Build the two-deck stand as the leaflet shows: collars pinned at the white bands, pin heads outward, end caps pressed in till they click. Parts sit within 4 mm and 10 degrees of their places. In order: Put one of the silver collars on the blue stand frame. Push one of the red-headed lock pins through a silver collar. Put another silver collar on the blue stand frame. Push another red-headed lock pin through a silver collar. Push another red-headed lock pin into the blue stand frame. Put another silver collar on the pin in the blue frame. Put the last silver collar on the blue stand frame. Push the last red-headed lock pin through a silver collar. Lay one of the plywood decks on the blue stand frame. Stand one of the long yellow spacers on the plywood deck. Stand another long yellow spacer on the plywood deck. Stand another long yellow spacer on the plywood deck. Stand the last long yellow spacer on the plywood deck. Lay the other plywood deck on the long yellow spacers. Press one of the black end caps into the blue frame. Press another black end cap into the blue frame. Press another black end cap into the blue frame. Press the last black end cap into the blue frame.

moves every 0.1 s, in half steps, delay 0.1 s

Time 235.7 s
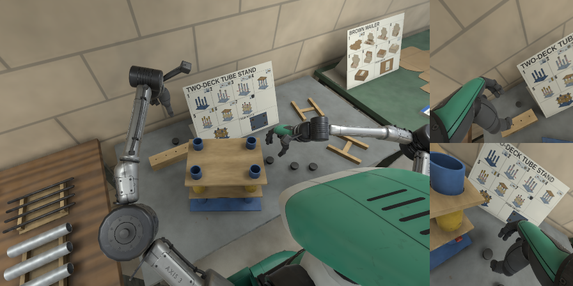C552 R553666372488599493459501591054t515512624i524581625m507581625r490540566l478539560e654629345 L456618383513599506542500409054t515488624i524419625m506419625r490460566l479461559e456602279

R505496496
hold
hold
hold
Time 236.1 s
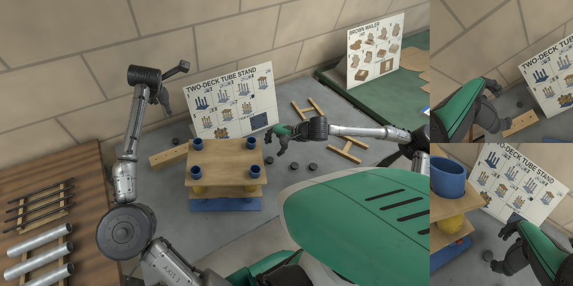C552 R553665372487599494459500591054t515512624i524581625m507581625r490540566l478539560e654629345 L456617383512599506542500409054t515488624i524419625m506419625r490460566l479461559e454602279

hold
hold
hold
hold
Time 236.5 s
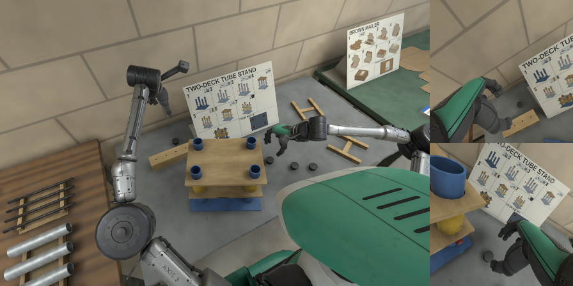C552 R553666372487599494459500591054t515512624i524581625m507581625r490540566l478539560e654629345 L456617383512599506542500409054t515488624i524419625m506419625r490460566l479461559e454602279

R500502500 L498504501
R502520499 L496522505
R502538499500498500500 L494544512
R502544499 L489572523
